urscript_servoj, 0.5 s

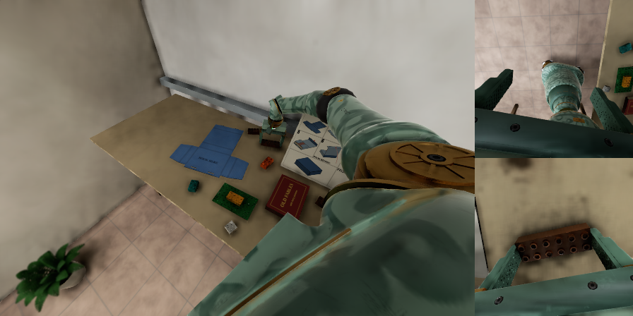R joints 79 58 -108 45 -92 70 -160, 477 -589 22, -1 0 -100, 82 57 -1, 94. L joints 140 38 -112 94 162 -116 89, 469 203 439, 0 -1 -100, 0 -100 1, 110. Torso joints 319. Base. Head -41 49. Camera 132 -52 592, 50 -44 -75, -66 -75 0
servoj([1.3786, 1.0149, -1.8805, 0.7908, -1.5981, 1.2248, -2.7958]) # right
rq_move(36) # right
servoj([2.4504, 0.6585, -1.9483, 1.6370, 2.8203, -2.0177, 1.5603]) # left
rq_move(0) # left
set_torso([0.319])
set_base([0.000, 0.000, 0.0000])
set_head([-0.7205, 0.8491])

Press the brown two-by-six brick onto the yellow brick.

servoj([1.5935, 1.0951, -2.0099, 1.2685, -1.7967, 1.3296, -2.3463]) # right
rq_move(59) # right
servoj([2.4483, 0.6591, -1.9481, 1.6389, 2.8176, -2.0154, 1.5603]) # left
set_torso([0.320])
set_base([0.000, 0.000, -0.0001])
